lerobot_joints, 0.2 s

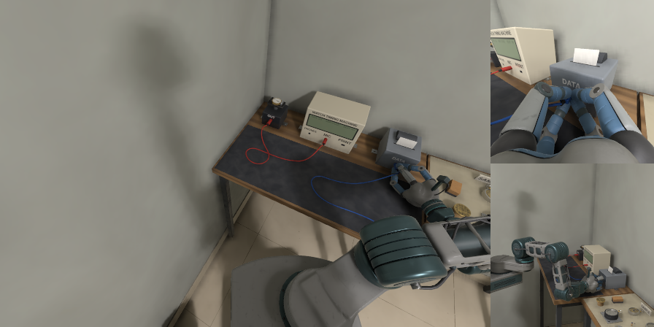R joints 63 23 76 98 -84 1 51, 488 -444 846, 99 8 -11, -2 -71 -70, 3, tips 0 -14 157, 10 0 155, 0 8 155, -17 0 158. Torso joints 550. Base. Camera 13 160 1514, 61 -2 -79, -3 -100 0
{"j1.pos": 63.4, "j2.pos": 22.7, "j3.pos": 75.8, "j4.pos": 98.3, "j5.pos": -83.7, "j6.pos": 1.4, "j7.pos": 51.0, "grip.pos": 2, "thumb_x.pos": 0.0, "thumb_y.pos": -14.1, "thumb_z.pos": 156.5, "index_x.pos": 9.8, "index_y.pos": 0.0, "index_z.pos": 155.4, "middle_x.pos": 0.0, "middle_y.pos": 8.0, "middle_z.pos": 155.2, "ring_x.pos": -17.0, "ring_y.pos": 0.0, "ring_z.pos": 158.5, "t1.pos": 549.7, "forward.pos": 0.0, "left.pos": 0.0, "turn_left.pos": 0.0}

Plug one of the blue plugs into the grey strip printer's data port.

{"j1.pos": 66.1, "j2.pos": 16.8, "j3.pos": 76.0, "j4.pos": 97.3, "j5.pos": -83.5, "j6.pos": -2.1, "j7.pos": 52.2, "grip.pos": 0, "thumb_x.pos": 0.0, "thumb_y.pos": 7.9, "thumb_z.pos": 143.5, "index_x.pos": -18.2, "index_y.pos": 0.0, "index_z.pos": 135.4, "middle_x.pos": 0.0, "middle_y.pos": -19.0, "middle_z.pos": 135.3, "ring_x.pos": 19.0, "ring_y.pos": 0.0, "ring_z.pos": 133.5, "t1.pos": 547.4, "forward.pos": 0.0, "left.pos": 0.0, "turn_left.pos": 0.0}
